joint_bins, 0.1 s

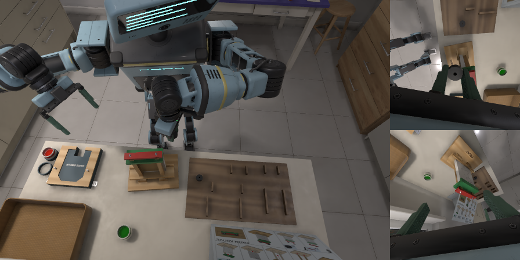R joints 115 71 -44 127 -68 90 -171, 397 -255 387, 34 44 -83, -80 60 -1, 110. L joints 140 17 -87 95 -67 98 145, 447 32 332, -1 1 -100, 91 -42 -1, 27. Torso joints 393. Base. Camera 814 66 973, -51 5 -86, 8 100 1

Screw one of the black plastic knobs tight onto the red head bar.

128 129 128 128 128 128 128 255 128 128 128 128 128 128 128 46 128 128 127 128
